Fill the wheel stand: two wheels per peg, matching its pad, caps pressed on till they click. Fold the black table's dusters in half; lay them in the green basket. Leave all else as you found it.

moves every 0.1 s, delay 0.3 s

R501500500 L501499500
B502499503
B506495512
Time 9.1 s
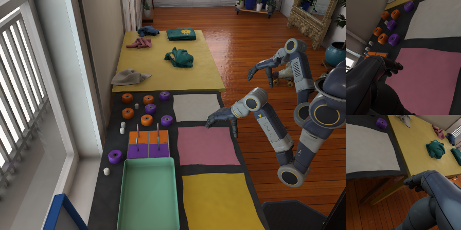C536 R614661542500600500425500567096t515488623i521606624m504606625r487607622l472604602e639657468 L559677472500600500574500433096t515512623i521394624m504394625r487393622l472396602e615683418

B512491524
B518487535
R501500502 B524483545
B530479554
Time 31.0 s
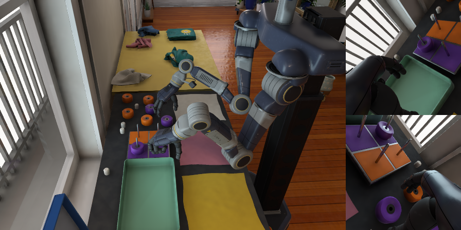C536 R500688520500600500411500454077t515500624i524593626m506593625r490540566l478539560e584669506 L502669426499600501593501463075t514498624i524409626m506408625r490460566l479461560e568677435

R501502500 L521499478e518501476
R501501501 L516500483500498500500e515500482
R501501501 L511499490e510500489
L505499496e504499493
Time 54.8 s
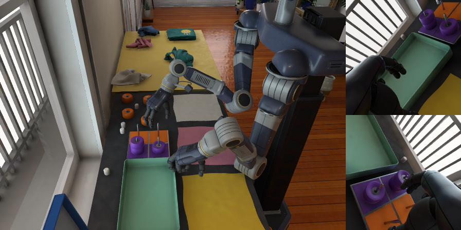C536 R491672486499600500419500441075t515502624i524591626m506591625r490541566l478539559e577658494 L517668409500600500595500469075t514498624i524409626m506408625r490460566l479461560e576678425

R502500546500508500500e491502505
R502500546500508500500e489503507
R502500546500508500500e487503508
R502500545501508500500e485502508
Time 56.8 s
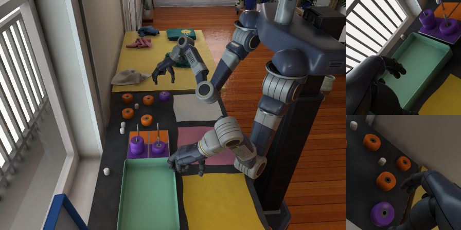C536 R496682577500600500400500496075t514502624i524591626m506591625r490541566l478539559e549663519 L517668409500600500595500469075t514498624i524409626m506408625r490460566l479461560e576678425

R501507501
hold
hold
hold
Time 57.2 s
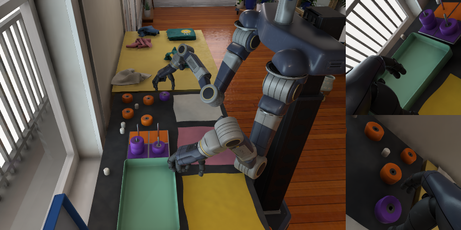C536 R496691578500600500400500496075t514502624i524591626m506591625r490541566l478539559e554665518 L517668409500600500595500469075t514498624i524409626m506408625r490460566l479461560e576678425

hold
R500500499
hold
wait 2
R501506500
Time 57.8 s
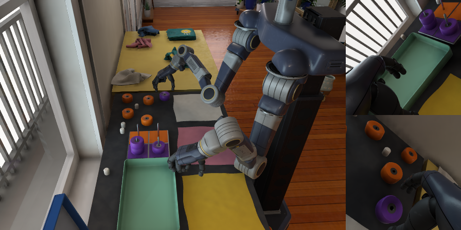C536 R496691577500600500400500496075t514502624i524591626m506591625r490541566l478539559e554665518 L517668409500600500595500469075t514498624i524409626m506408625r490460566l479461560e576678425

R502512500
R502516499
R501518500
R501516500e506503498
R502513500
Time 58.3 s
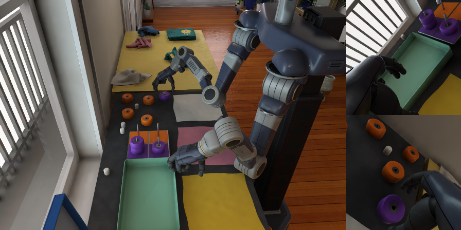C536 R496694577500600500400500496075t514502624i524591626m506591625r490541566l478539559e557667518 L517668409500600500595500469075t514498624i524409626m506408625r490460566l479461560e576678425

R501507500
hold
hold
hold
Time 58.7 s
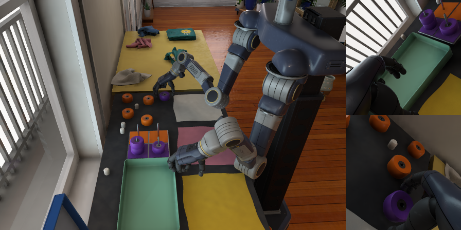C536 R497701577500600500400500496075t514502624i524591626m506591625r490541566l478539559e559668517 L517668409500600500595500469075t514498624i524409626m506408625r490460566l479461560e576678425

Rt501508500i500493500m500492500
Rt501511500i500490500m500488500
Rt500511500i500490500m500488500
Rt500509500i500491500m500495500
Rt500503500i500496500m501500500
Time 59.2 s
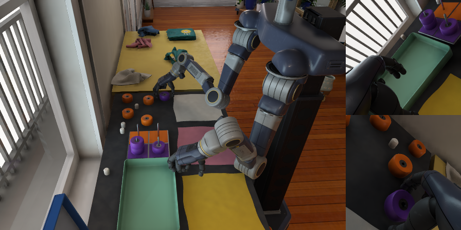C536 R497701577500600500400500496062t515508625i524585626m506584625r490541566l478539559e559668517 L517668409500600500595500469075t514498624i524409626m506408625r490460566l479461560e576678425

Rt500501500i500499500m500498500r500500499
Rt500508499i499496499m500494499r500500497l501500498
Rt501515498i499493499m500491498
Rt501516498i499492499r500500497l501500497
Rt501518497i499490499m500490498r500500497
Rl501500498
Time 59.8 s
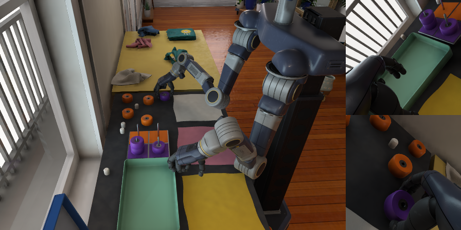C536 R497701577500600500400500496051t515513624i524580626m506579625r490541565l479539558e559668517 L517668409500600500595500469075t514498624i524409626m506408625r490460566l479461560e576678425

Rr500500497l500500498
Rl500500498
R501496500r499500497l500500498
R501489500
R501480500r500501497l500501498
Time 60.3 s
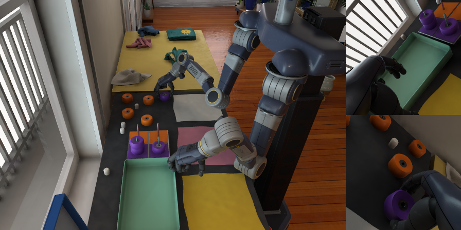C536 R497701577500600500400500496050t515514624i524579625m506578625r491540560l479540555e559668517 L517668409500600500595500469075t514498624i524409626m506408625r490460566l479461560e576678425

R501472500
R501466501e481488500
R501462501r499501499l500501499e477485501
R501461498e479486501
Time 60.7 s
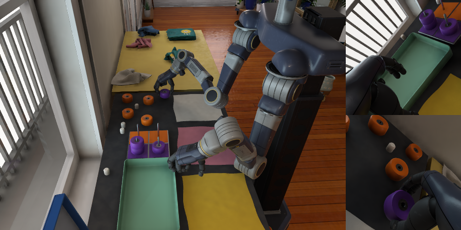C536 R497693577500600501400500496050t515514624i524579625m506578625r490541557l479540552e556667518 L517668409500600500595500469075t514498624i524409626m506408625r490460566l479461560e576678425

R501462493499499500500e482486500
R500470484499498500500r500502499e490489494
R500482472500496500500e504495487
R499492464500494500500e515500482
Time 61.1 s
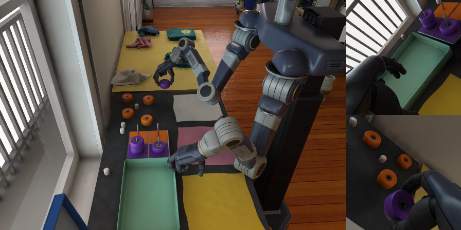C536 R497677575500600500400500496050t515514624i524579625m506578625r490542556l478541551e547660518 L517668409500600500595500469075t514498624i524409626m506408625r490460566l479461560e576678425

R499497461500493500500e520502482
R500500460500494500500e522503483
R500500460500494500500e523503484
R499500460499493500500e522502486
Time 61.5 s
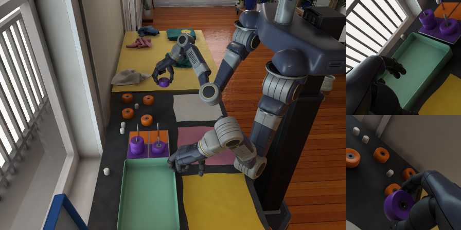C536 R496672561500600500401500488050t515514624i524579625m506578625r490543556l478541551e552660511 L517668409500600500595500469075t514498624i524409626m506408625r490460566l479461560e576678425

R499500461499493500500e521502488
R500500461500494500500e521502489
R500500460500494500500e520501490
R499500460499494500500e518500491
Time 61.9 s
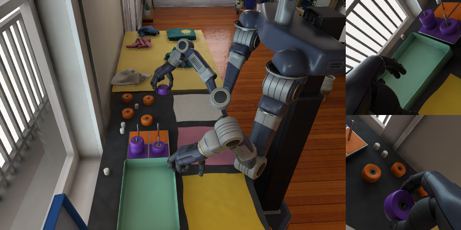C536 R495672543500600500402500478050t515514624i524579625m506578625r490543556l478541551e562661504 L517668409500600500595500469075t514498624i524409626m506408625r490460566l479461560e576678425

R499500461499494500500e516499492
R499500461500493500500e515499492
R499500460500493500500e514498493
R499499461499494501500e512498493
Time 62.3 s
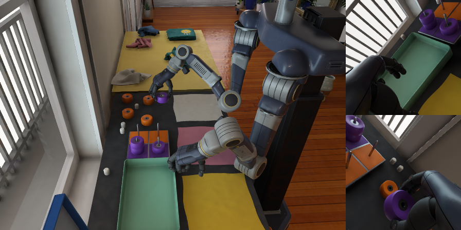C536 R494672525500600500405500469050t515514624i524579625m506578625r490543556l478541551e571661500 L517668408500600500595500469075t514498624i524409626m506408625r490460566l479461560e576678425

R500499461499494501500e511497493
R500500461500494500500
R499500461500494500500
R499500461499493500500
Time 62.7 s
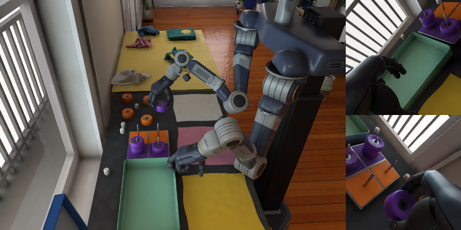C536 R493673507500600500408500460050t515514624i524579625m506578625r490543556l478541551e577660497 L517668408500600500595500469075t514498624i524409626m506408625r490460566l479461560e576678425

R500500461499493500500
R500500461500494500500e504492492
R499499461500494501500e503491491
R500499463499494501500e501492493
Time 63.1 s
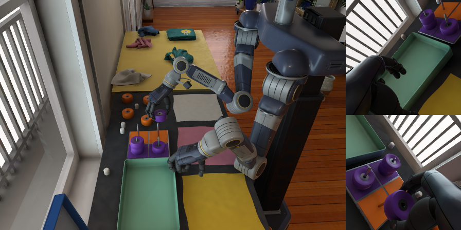C536 R492673489500600500413500451050t515514624i524579625m506578625r490543556l478541551e579659495 L517668408500600500595500469075t514498624i524409626m506408625r490460566l479461560e576678425

R500500467500494500500
R500499473500496500500
R500499482499497500500
R501499490
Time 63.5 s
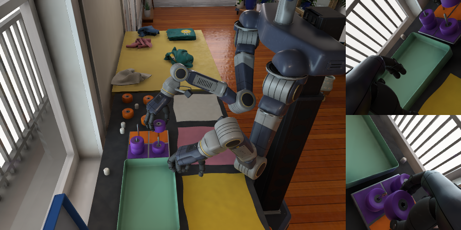C536 R491673472500600500418500443050t515514624i524579625m506578625r490543556l478541551e579655491 L517668408500600500595500469075t514498624i524409626m506408625r490460566l479461560e576678425

R501499497
hold
hold
hold
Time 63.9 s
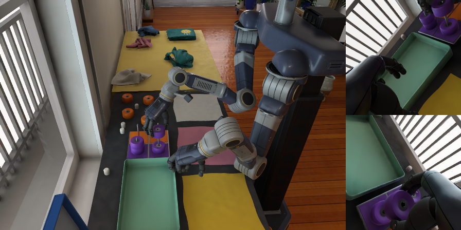C536 R490673467500600500419500441050t515514624i524579625m506578625r490543556l478541551e579654491 L517668408500600500595500469075t514498624i524409626m506408625r490460566l479461560e576678425

hold
hold
R501500502
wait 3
R501502501
R501505501
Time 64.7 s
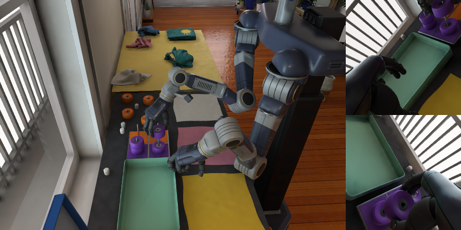C536 R490674467500600500419500441050t515514624i524579625m506578625r490543556l478541551e579654491 L517668408500600500595500469075t514498624i524409626m506408625r490460566l479461560e576678425

R501507501
R500507501
R500506501
R501506501
R502508501
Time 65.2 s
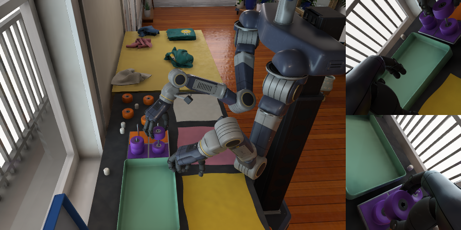C536 R490676467500600500419500441050t515514624i524579625m506578625r490543556l478541551e580656492 L517668408500600500595500469075t514498624i524409626m506408625r490460566l479461560e576678425

R501510501
R501512501
R501515501e504504503
R501514501
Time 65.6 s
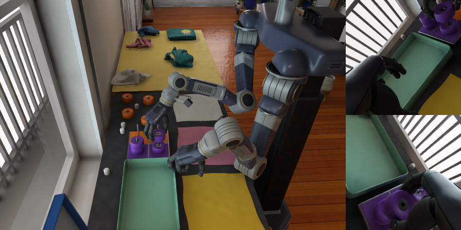C536 R490680467500600500419500441050t515514624i524579625m506578625r490543556l478541551e580658493 L517668408500600500595500469075t514498624i524409626m506408625r490460566l479461560e576678425

R501511501
R501506501
R501502501
hold
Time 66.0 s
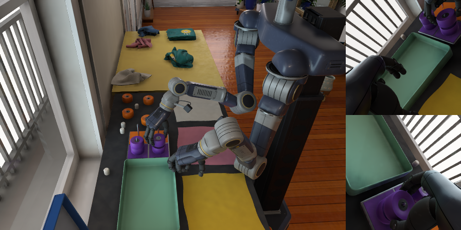C536 R490686467500600500419500441050t515514624i524579625m506578625r490543556l478541551e582660495 L517668408500600500595500469075t514498624i524409626m506408625r490460566l479461560e576678425

hold
Rt501514498i500493499m500493498
Rt500505500i500498500m500497500
Rt500499500i500501500m500501500
Rt500498500i500502500m500502500
Rt500497500i500503500m500503500
Rt500496500i500504500m500504500
Rt500490500i500510500m500512500r500498504l500499502
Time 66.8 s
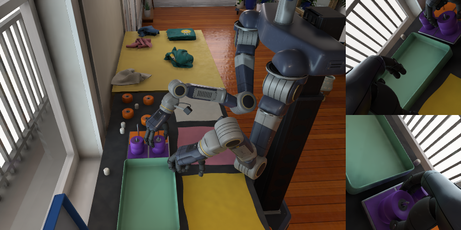C536 R490688467500600500419500441054t515511624i524581626m506580625r490543556l478541551e582660495 L517668408500600500595500469075t514498624i524409626m506408625r490460566l479461560e576678425

Rr500499503l501498505
Rt500494500m500507500r500498507l500499504
Rr500499504
Rr500500504l500500502
Rr500500502
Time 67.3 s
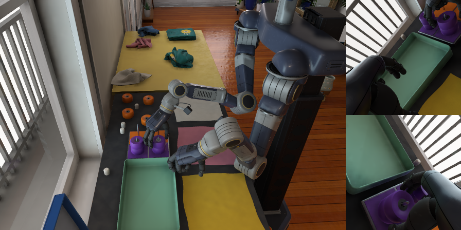C536 R490688467500600500419500441073t515502624i524590626m506591625r490542559l478540555e582660495 L517668408500600500595500469075t514498624i524409626m506408625r490460566l479461560e576678425

Rr500500502
Rr500500502l500500502
Rr500500502
R501498501r500499501
R501493501r500499501l501500501
R501486501
R501479501l501499501
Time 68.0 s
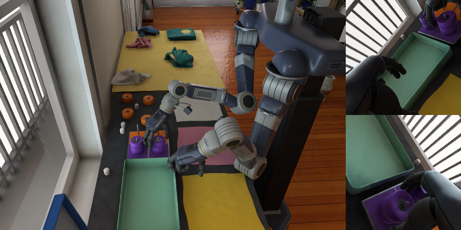C536 R490688467500600500419500441075t515501624i524591626m506592625r490541566l478540559e582660495 L517668408500600500595500469075t514498624i524409626m506408625r490460566l479461560e576678425

R500473502
R499473505
R498477511500502500500e493489492
R496484518500503500500e494492495
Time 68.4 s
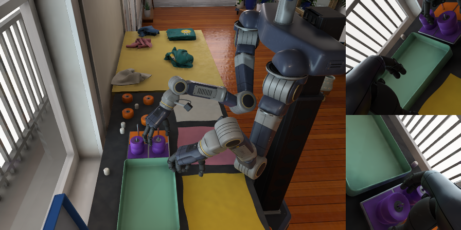C536 R490681467500600500419500441075t515501624i524591626m506592625r490540566l479539560e580657493 L517668408500600500595500469075t514498624i524409626m506408625r490460566l479461560e576678425

R494492525500504500500e492497500
R491498533500505500500e491501503
R490500538500505500500
R489501540500506500500
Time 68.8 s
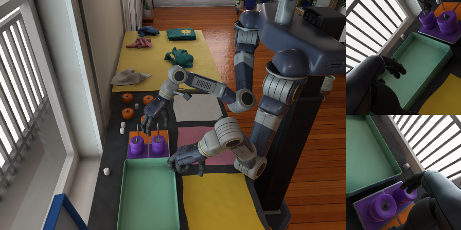C536 R489672473500600500417500444075t515501624i524591626m506592625r490540566l479539560e577654491 L517668408500600500595500469075t514498624i524409626m506408625r490460566l479461560e576678425

R488501541501507500500
R488500542500507500500e484500505
R489500543500506500500e483499505
R489500543500506500500e482499506
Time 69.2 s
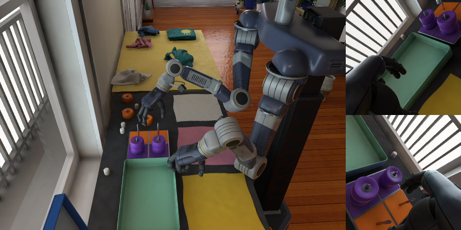C536 R484672489500600500413500451075t515501624i524591626m506592625r490540566l479539560e572655494 L517668409500600500595500469075t514498624i524409626m506408625r490460566l479461560e576678425

R489501542500506500500e481499508
R489503539500506500500e483500508
R490507536500506500500e486501509
R493517527500504500500e494507510
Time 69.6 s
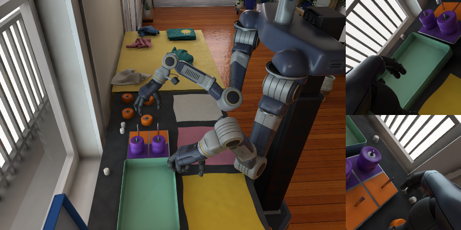C536 R479673508500600500408500460075t515501624i524591626m506592625r490540566l479539560e564655497 L517668408500600500595500469075t514498624i524409626m506408625r490460566l479461560e576678425

R496527517501503500500e502511509
R499530508e508512508
R500527503500500501500e509511507
R501521501
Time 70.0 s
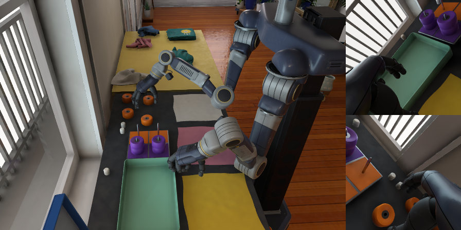C536 R475679521501600500406500467075t515501624i524591626m506592625r490540566l479539560e561657501 L517668409500600500595500469075t514498624i524409626m506408625r490460566l479461560e576678425

R501514500
R501507500
hold
hold
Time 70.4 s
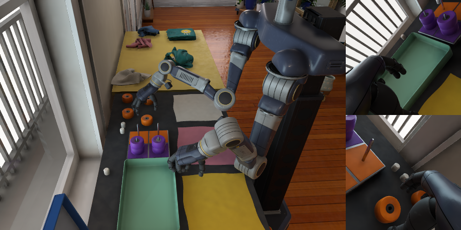C536 R475689522500600500406500467075t515501624i524591626m506592625r490540566l479539560e565661503 L517668408500600500595500469075t514498624i524409626m506408625r490460566l479461560e576678425

hold
R501506501
R501512501
R501516501
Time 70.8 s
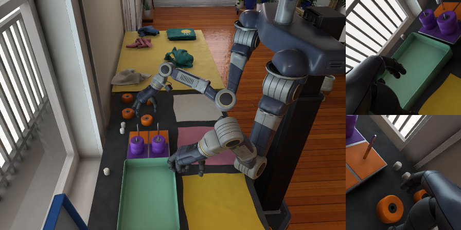C536 R475691522500600500406500467075t515501624i524591626m506592625r490540566l479539560e565662503 L517668408500600500595500469075t514498624i524409626m506408625r490460566l479461560e576678425

R500517500
R501517500
R501513501
R501507501
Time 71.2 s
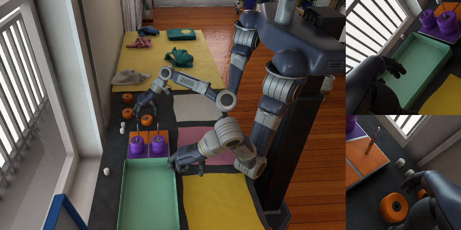C536 R474697522500600500406500467075t515501624i524591626m506592625r490540566l479539560e567664505 L517668409500600500595500469075t514498624i524409626m506408625r490460566l479461560e576678425

hold
hold
hold
hold
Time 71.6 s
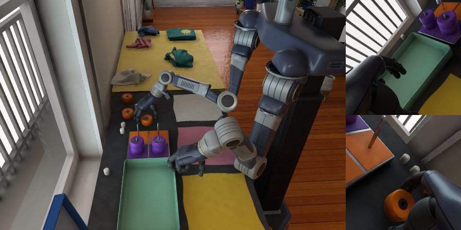C536 R475701522500600500406500467075t515501624i524591626m506592625r490540566l479539560e568666506 L517668409500600500595500469075t514498624i524409626m506408625r490460566l479461560e576678425

hold
R500499500
hold
R501499500
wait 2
Rt500504500i500496500m500496500
Rt500512500i500489500m500488500
Rt500512500i500489500m500488500
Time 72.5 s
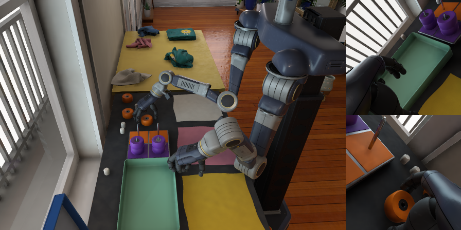C536 R474701522500600500406500467075t515501624i524591626m506592625r490540566l479539560e568665506 L517668409500600500595500469075t514498624i524409626m506408625r490460566l479461560e576678425

Rt500511500i500490500m500490500
Rt500503500i499499500m500499500r500500499l500500499
Rt500508500i499497500m500497499r500500497l500500498
Rt501515498i499494499m500494498l501500497
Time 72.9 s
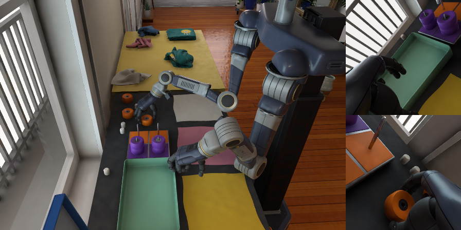C536 R474701522500600500406500467053t515512624i524580626m506580626r490540566l479539560e568665506 L517668408500600500595500469075t514498624i524409626m506408625r490460566l479461560e576678425

Rt501516498m500493498r500500497
Rt501518497i499490499m500490498r500500497l501501497
Ri499489499r500500497
Rr500500497l500500498
Rr500500497l500500498
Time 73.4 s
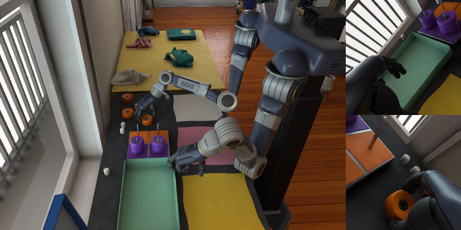C536 R475701522500600500406500467051t515514624i524580625m506580625r490540563l479539557e568665506 L517668409500600500595500469075t514498624i524409626m506408625r490460566l479461560e576678425

hold
R501498501i499491499r500501497l500501498
R501493501e496495495
R501486501
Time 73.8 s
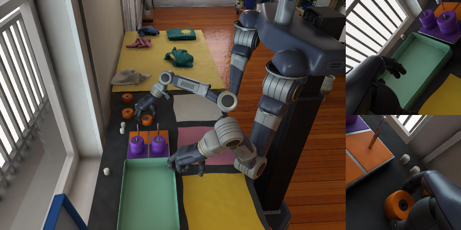C536 R474701522500600500406500467050t515514624i524579625m506579625r490540559l479540554e568665506 L517668409500600500595500469075t514498624i524409626m506408625r490460566l479461560e576678425

R501478500r499501499l500501499
R500471501
R501466501
R501464500t500518497r500502499l500501499
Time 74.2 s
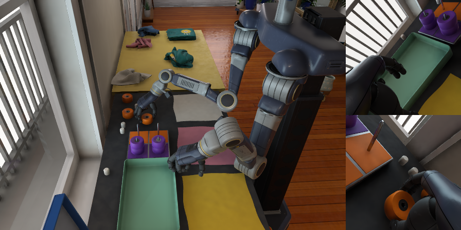C536 R475697522500600500406500467050t515514624i524579625m506579625r490541557l479540552e567663504 L517668409500600500595500469075t514498624i524409626m506408625r490460566l479461560e576678425

R500463498e486483490
R499465495e486481489
R498473485
R496482474
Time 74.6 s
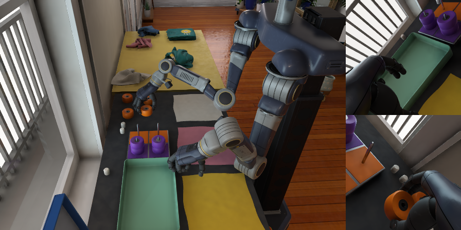C536 R475682522500600500406500467050t515514624i524579625m506579625r490542556l478542551e561658501 L517668409500600500595500469075t514498624i524409626m506408625r490460566l479461560e576678425

R494492466
R493499464
R493501464e505493492
R494501464e505492491
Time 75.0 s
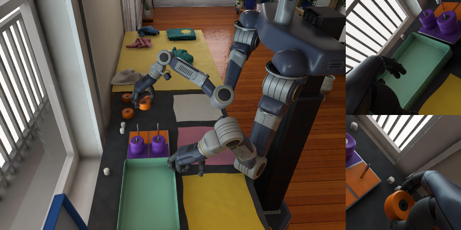C536 R472672513500600500405500467050t515514624i524579625m506579625r490543556l478542551e560653497 L517668409500600500595500469075t514498624i524409626m506408625r490460566l479461560e576678425

R495502468
R496501473
R497500481
R498500487
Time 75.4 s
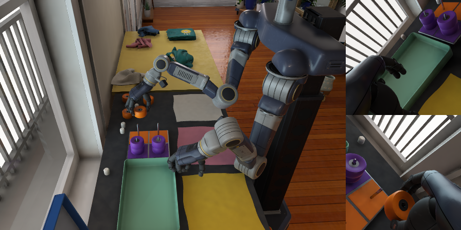C536 R469673497500600500406500467050t515514624i524579625m506579625r490543556l478542551e562650494 L517668408500600500595500469075t514498624i524409626m506408625r490460566l479461560e576678425

R499499494
hold
R501499501
hold
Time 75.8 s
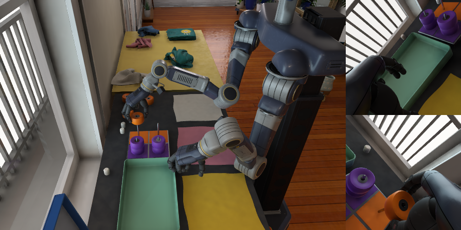C536 R467673489500600500406500467050t515514624i524579625m506579625r490543556l478542551e563649493 L517668408500600500595500469075t514498624i524409626m506408625r490460566l479461560e576678425

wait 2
R502502501
R502505500
R502507500
R501507501
